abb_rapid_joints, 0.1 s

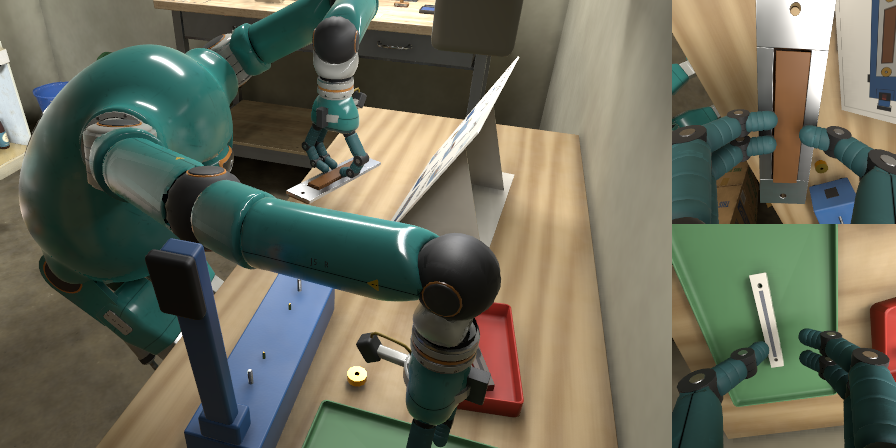R joints 122 74 -88 29 102 -98 -95, 605 -564 68, 0 1 -100, 23 97 1, 27, tips 0 -23 145, 12 21 146, -12 22 147. L joints 149 37 -85 97 -62 86 62, 408 -69 119, 1 0 -100, 88 -47 1, 18, tips 0 22 130, 12 -14 133, -12 -14 131. Torso joints 325. Base. Camera 574 -941 588, -15 82 -55, 98 19 2
T_ROB_R: MoveAbsJ [121.7,74.3,-88.0,28.7,102.1,-97.6,-95.2], vmax, fine, tool0;
T_ROB_R: g_MoveTo 27.4;
T_ROB_R: Set_thumb [0.0,-22.7,145.2];
T_ROB_R: Set_index [11.5,21.5,146.3];
T_ROB_R: Set_middle [-11.5,22.1,146.7];
T_ROB_L: MoveAbsJ [148.5,36.6,-84.6,96.8,-61.9,86.1,62.2], vmax, fine, tool0;
T_ROB_L: g_MoveTo 18.1;
T_ROB_L: Set_thumb [0.0,21.5,130.4];
T_ROB_L: Set_index [11.5,-13.5,132.6];
T_ROB_L: Set_middle [-11.5,-13.7,131.2];
Set_torso [324.7];
Set_base [0.0,0.0,0.0];

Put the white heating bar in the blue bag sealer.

T_ROB_R: MoveAbsJ [120.0,73.7,-87.4,24.7,101.5,-96.8,-105.0], vmax, fine, tool0;
T_ROB_R: g_MoveTo 27.9;
T_ROB_R: Set_thumb [0.0,-22.8,145.2];
T_ROB_R: Set_index [11.5,20.8,146.3];
T_ROB_R: Set_middle [-11.5,22.3,146.7];
T_ROB_L: MoveAbsJ [148.6,36.7,-84.6,96.8,-61.8,86.2,62.2], vmax, fine, tool0;
T_ROB_L: g_MoveTo 3.3;
T_ROB_L: Set_thumb [0.0,10.7,124.5];
T_ROB_L: Set_index [11.5,-8.5,130.4];
T_ROB_L: Set_middle [-11.5,-2.7,124.2];
Set_base [-0.1,-0.1,0.0];
